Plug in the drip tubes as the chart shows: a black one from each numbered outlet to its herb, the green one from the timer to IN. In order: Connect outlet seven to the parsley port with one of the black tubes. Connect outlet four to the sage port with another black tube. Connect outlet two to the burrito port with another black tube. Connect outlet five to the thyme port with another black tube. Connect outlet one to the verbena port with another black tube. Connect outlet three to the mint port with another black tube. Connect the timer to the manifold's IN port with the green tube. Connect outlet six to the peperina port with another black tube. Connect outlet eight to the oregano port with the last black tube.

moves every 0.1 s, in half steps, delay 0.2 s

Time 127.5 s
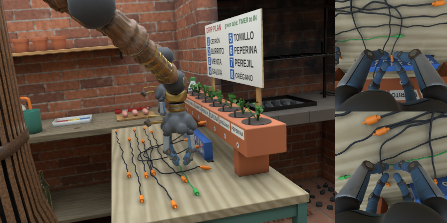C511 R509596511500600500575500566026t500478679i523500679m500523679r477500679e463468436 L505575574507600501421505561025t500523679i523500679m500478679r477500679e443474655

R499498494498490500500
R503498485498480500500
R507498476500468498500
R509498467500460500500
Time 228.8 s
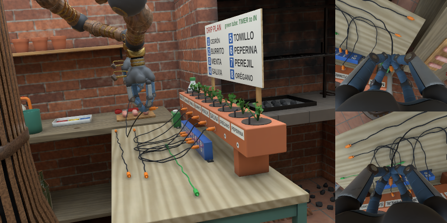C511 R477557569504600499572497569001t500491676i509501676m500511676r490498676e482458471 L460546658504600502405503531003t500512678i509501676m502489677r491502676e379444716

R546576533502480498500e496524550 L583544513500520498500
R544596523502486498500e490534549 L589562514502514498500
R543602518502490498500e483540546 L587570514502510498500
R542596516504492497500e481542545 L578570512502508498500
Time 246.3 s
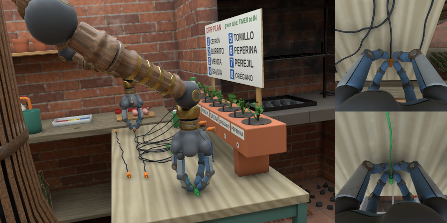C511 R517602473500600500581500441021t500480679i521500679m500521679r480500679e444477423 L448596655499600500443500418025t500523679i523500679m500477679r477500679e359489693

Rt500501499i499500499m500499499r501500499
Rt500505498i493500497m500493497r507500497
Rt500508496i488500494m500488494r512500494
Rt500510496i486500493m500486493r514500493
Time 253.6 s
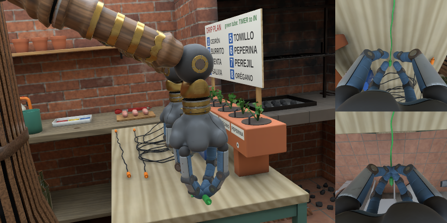C511 R519577410500600500581500441002t500490677i509500676m501512677r489499677e428456398 L511585497500600500439500421025t500522679i523500679m500477679r477500679e444475570

Ri481500487m499479486r521501486e503514495 Le509520506
Rt500514491i480500486m499478485r522501485e503516493 Le509524506
R496496501i479500486m498477485e501518494 Le509526504
Rt500515490m498476484r523501484e501520494 Le509526502
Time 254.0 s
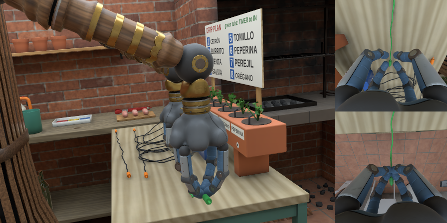C511 R519577410500600500581500441002t500490677i509500676m502512677r489499677e427458396 L511585497500600500439500421025t500522679i523500679m500477679r477500679e446480574

Ri478500485r524501483e503520495 Le509524502
Re503520495 L496498503e510522500
R498498502e503520495 Le510522498
Rt500510494i486500491m499484490r516501490e505518497 Le507518496
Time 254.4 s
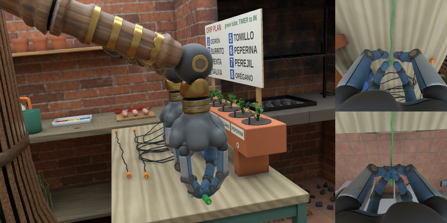C511 R519577410500600500581500441002t500490677i509500676m501512677r489499677e425461394 L511585497501600500439500421025t500522679i523500679m500477679r477500679e448487579

R498498500e506512501 Le504510491
Re507508503
hold
Ri485500491m499482489r517501489
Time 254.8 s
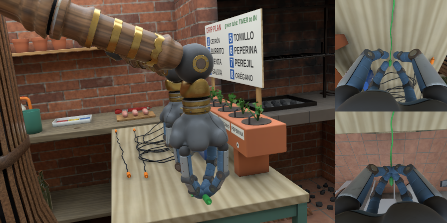C511 R519577410500600500581500441002t500490677i509500676m501512677r489499677e425463392 L511585497500600500439500421025t500522679i523500679m500477679r477500679e450491581

Rt500511493i484500490r518501488
Rt500512493i483500490m499481488r519501488
Rt500513492i482500488m499480487r520501487
Rm499479487 L496488503
Rt500514491i481500487m499478486r521501486 L496468503
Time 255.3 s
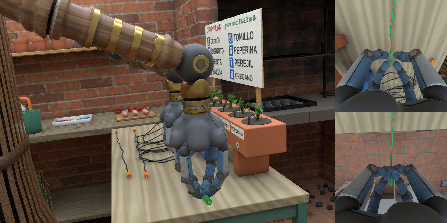C511 R519577410500600500581500441002t500490677i509500676m501512677r489499677e425463393 L511585498500600500439500421025t500522679i523500679m500477679r477500679e450491581

Ri480500486m499478485r522501485 L498456500
Rt500515490i479500486m499477484r523501484 L500454498502498500500
L501488496502496500500
L503538493500496502500
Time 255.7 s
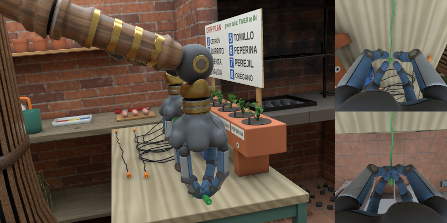C511 R519577410500600500581500441002t500490677i509500676m501512677r489499677e425463393 L511577497501600500439500421025t500522679i523500679m500477679r477500679e451490583

L503574493
Rt500510494i486500491m499484490r516501490 L503582495
L500568498
L496544501499500496500
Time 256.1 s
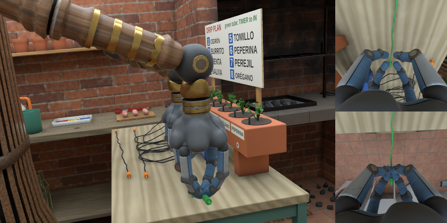C511 R519577410500600500581500441002t500490677i509500676m501512677r489499677e425463393 L512590495499600500441500420025t500522679i523500679m500477679r477500679e447490572

Rm499483490 L497522505
Rt500511493i485500490m499482489r518501489
Rt500512493i484500490m499481488r518501488
Ri483500489r519501487
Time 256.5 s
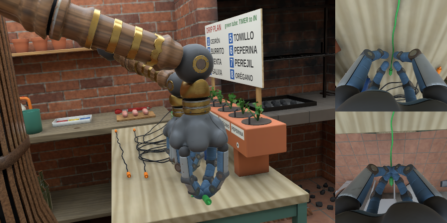C511 R519577410500600500581500441003t500490677i509500676m501512677r489499677e425463393 L512597495500600500441500420025t500522679i523500679m500477679r477500679e445490568

Rt500513492i482500488m499480487r520501487
Rm499479486r521501486
Rt500514491i480500487m499478485r522501485
Rt500515491m499477485r523501485 L493498514500502500500
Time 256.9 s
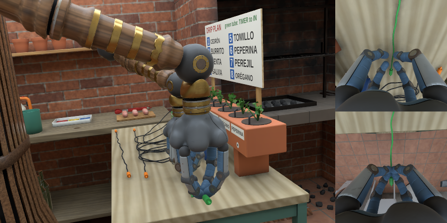C511 R519577410500600500581500441002t500490677i509500676m501512677r489499677e425463393 L513597495500600500441500420025t500522679i523500679m500477679r477500679e445490568

Rt500515490i479500486m499477484r523501484 L491500526500504500500
L488504539500508500500e508512539
Rt500512493i483500489m498480488r519501488 L487506546500510500500e509512545
Rt500510494i486500491m498483490r516501490 L489510537500508500500e502512530
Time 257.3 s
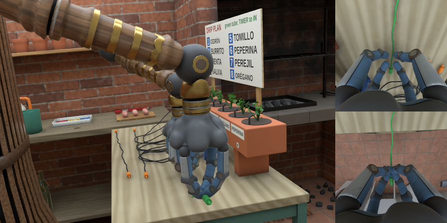C511 R519577410500600500581500441002t500490677i509500676m502512677r489499677e425463393 L511598500500600500438501422025t500522679i523500679m500477679r477500679e446493576

L491514524500506502500
L492516512
Ri485500491m499482489r518501489 L497516505500500500500
Rt500512493i484500490m499481488r518501488 L496512503
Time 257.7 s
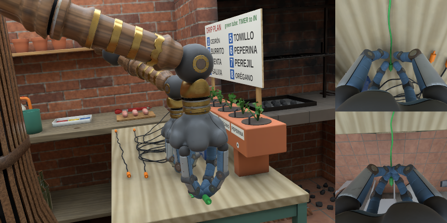C511 R519577410500600500581500441003t500490677i509500676m501512678r489499678e425463392 L510601505500600500434500425025t500522679i523500679m500477679r477500679e446496581

Ri483500489r519501487 L496506503
Rt500513492i482500489m499480487r520501487 L496504503
Ri481500488m499479487
Rt500514491i481500487m499478486r521501486
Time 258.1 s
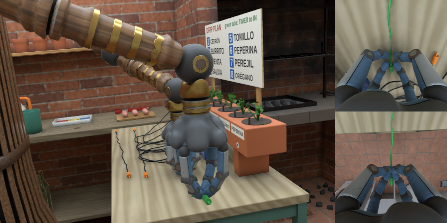C511 R519577410500600500581500441002t500490677i509500676m501512678r489499677e425463393 L510602505500600500435500424025t500522678i523500679m500478679r477500679e446496580

Ri480500487m499477485r522501485 Lt500498500i497500500m500503500r503500500
Rt500515491i480500486r523501485 Lt500496500i496500500m500505500r504500500
Li496500500r504500500
Lt500496500i496500500m500505500r505500500
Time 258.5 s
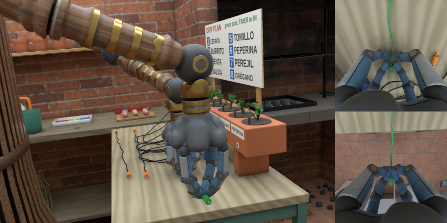C511 R519577410500600500581500441002t500490677i509500676m501512677r489499677e425463393 L510602505500600500435500424021t500521678i521500679m500480679r479500679e446496580

Rt500511494i485500491m499483490r517501490 Lt500496500i496500500m500505500r504500500
Lt500496500i496500500r504500500
Rt500511493r517501489 Lt500498499i497500498m500503498r503500498
Rt500512493i484500490m499481489r518501489 L495504503t500495497i491500495m500509495r509500495
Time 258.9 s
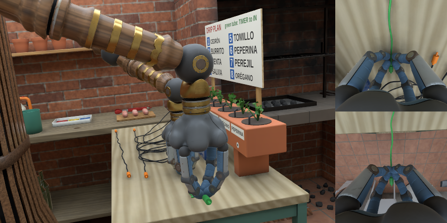C511 R519577410500600500581500441003t500490678i509500677m501512678r489499678e425463393 L510602505500600500435500424010t500515678i516500679m500485679r484500679e446496580

Rt500512492i483500489m499480488r519501488 Lt500492495i487500492m500514492r514500492
Rt500513492i482500489m499480487r520501487 Lt500492496i488500494m499514493r514499493
Rm499479487
Rt500514491i481500487m499479486r521501486
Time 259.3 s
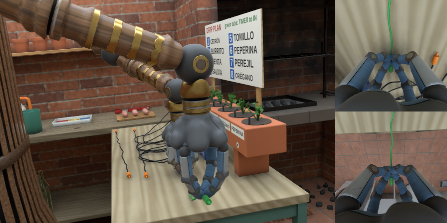C511 R519577410500600500581500441002t500490678i509500677m501512678r489499678e425463393 L510603505500600501435500424004t500512676i511501676m502489677r488501677e446497580

Ri480500487m499478485r522501485
hold
hold
R497496505 L496498503t500491495i486499492m498515491r515498491
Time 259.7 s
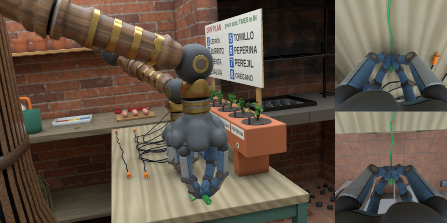C511 R519577410500600500581500441002t500490678i509500677m501512678r489499678e425463393 L510603505500600501435500424003t500512676i511501676m502489677r488502677e446497580

R496496511t500511493i485500490m499482489r517501489 L496492503t500483489i475499482m498527481r527498481
R494494520 L496474503t500481487i471499478m498531477r531498477
R494492528500498500500 L495456505t500487491i478499485m498524484r524498484
R492488540500492500500 L489438517500504500500t500491495i485499490m498517489r517498489
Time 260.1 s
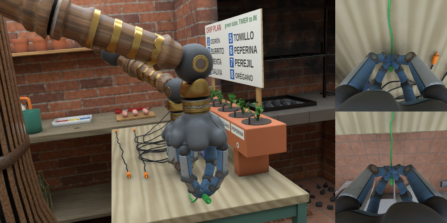C511 R519577412500600500581500441002t500490678i509500677m501512678r489499678e425463392 L510601505500600501435500424001t500510676i510501676m502490677r489502677e446497582

R491486553500488500500t500512493i484500490m499481488r518501488 L483426528500508500500t500488493i481499487m498521486r521498486e518494556
R487486566500482500500t500513492i483500489r519501487 L480420541500510500500t500486491i477499484m498525483r525498483
R487488576500478500500i482500489m499480487r520501487e524494509 L479422554500514502500t500483488i473499480m498529479r529498479
R483488594498476500500t500514491i481500488m499479486r521501486e529494512 L474442573503518504500t500480486i470499477m498532475r532498476
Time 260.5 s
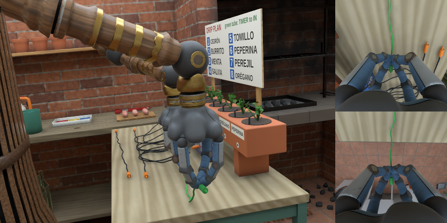C511 R517574423500600500586500449002t500490678i509500677m501512678r489499678e426462393 L508586511501600500431501428001t500510676i510501676m502489677r489502677e449497597

R480486610498474500500i481500487m499478486e532500516 L472464590503522504500t500478484i467499473m498535471r535498472
R476488619500472500500i480500487r522501486e537502519 L470478598502526502500
R475490622500472500500e544502523 L468482603502526502500
R475488622500472500500t500516490i479500486m499476484r524501484e549502529 L469482605503526504500m498535472
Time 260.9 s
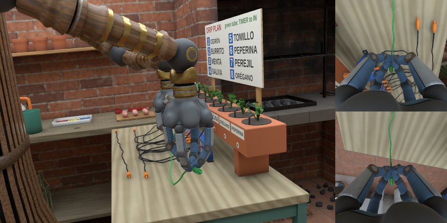C511 R514572446500600499594499467002t500490678i509500677m501512678r489499678e432461395 L502576529502600501420502440001t500510676i510501676m502489677r489501677e447501618

R475488624500472500500t500511493i485500490m499482489r517501489e552508534 L469482605503526504500
R477490621500472500500e555510539 L469482605503526504500e476496589
R475490622500472500500e559510545 L471482604502528502500e473492587
R475488622500472500500e562510550 L471482606502528502500e469490586
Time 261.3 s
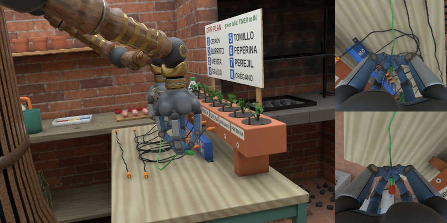C511 R509570473501600498599499488003t500489678i509500677m501512678r489499678e443462402 L496572551502600501410502457001t500510676i510500676m502489677r489502677e441502640

R477490621500472500500e565510556 L469482607503526504500e467486585
R476490619500472500500t500512493i484500490m499481488r518501488e565512564 L471484604502526502500e466482583
R474492620502472500500t500513492i483500489r519501487e563512568 L472488602502526502500e462480580
R473496622502472500500i482500489m499480487r520501487e563514577 L474494601502524502500e461480576
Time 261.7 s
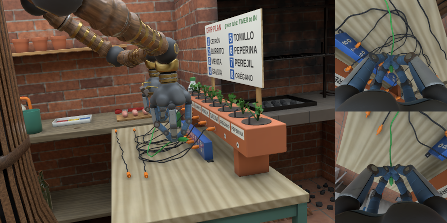C511 R504568500502600498600498510003t500489678i509500677m501512678r489499678e456464414 L490568574503600501403503477001t500510676i510500676m502489677r489502677e432500661

R472498620500472500500t500514491i482500488m499479486e563516585 L478496601502524502500e458476572
R472498620500472498500e560516590 L478498601502524502500e456474571
R474496620502472498500e557514594 L478498601502524502500e455470569
R472498620502472500500e552514599 L478500599502524502500e452470565
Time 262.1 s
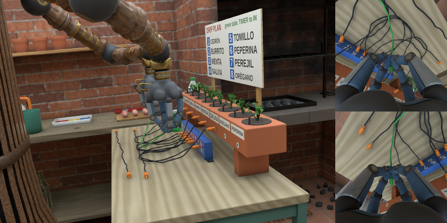C511 R498568526503600498595498531003t500490678i509500676m501512678r489499678e470466432 L485567596503600502400503495001t500510676i510500676m502489677r489502677e421495678

R472498618500472500500e547514605 L480498598502524502500e450468562
R472498618500472498500e543512607 L478498599500524502500e447466560
R474498618502472498500e538508611 L477498597500524500500e445464559
R474498618502472500500e530508612 L479496596502524500500e446462552
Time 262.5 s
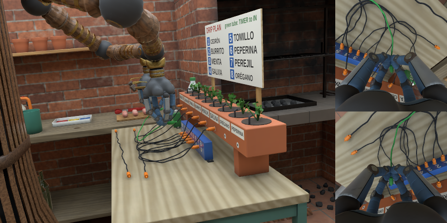C511 R493568553503600498586498551003t500490678i509500676m501512678r489499678e481469454 L481568618503600502401503514001t500510676i510500676m502489677r489502676e408488693

R473496616502470500500t500515490i480500486m499477484r523501484e524506614 L479496596502524500500e447460548
R473498616502470498500t500518488i476500483m499473481r527501481e518504615 L479498596500524500500e446460544
R475500616502472498500t500521486i472500480m499469478r530501478e510504614 L479500596500524500500e447462540
R478506611502474498500t500523484i469500476m499466474r533501474e503504612 L482504592502522500500
